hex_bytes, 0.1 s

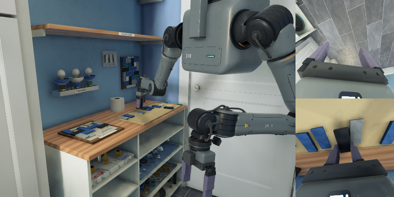R -65 412 1647, -13 99 7, -47 1 -88, 36. L 151 410 602, -6 99 -8, 44 -5 -90, 94. Base. Camera 465, 0 21 98, 100 0 0

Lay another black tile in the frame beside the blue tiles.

7B48F87E880680080EB98800800800800800800000800800800
